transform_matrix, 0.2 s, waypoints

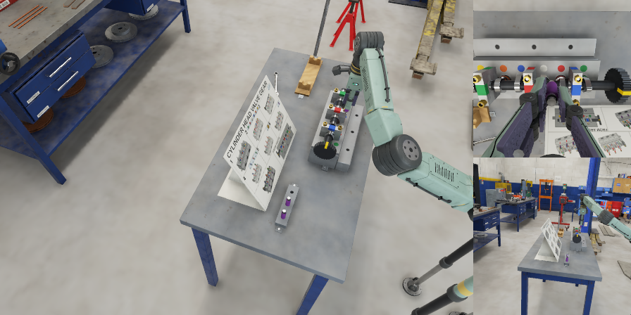R 734 -59 245, 0 1 -100, -33 94 1, 14. Base. Camera 430 861 1107, 42 -44 -80, -75 -66 -3
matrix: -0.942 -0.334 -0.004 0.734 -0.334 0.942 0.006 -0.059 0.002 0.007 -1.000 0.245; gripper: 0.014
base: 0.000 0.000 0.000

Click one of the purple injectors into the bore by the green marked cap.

matrix: -0.942 -0.337 -0.002 0.735 -0.337 0.942 0.001 -0.117 0.001 0.002 -1.000 0.245; gripper: 0.008
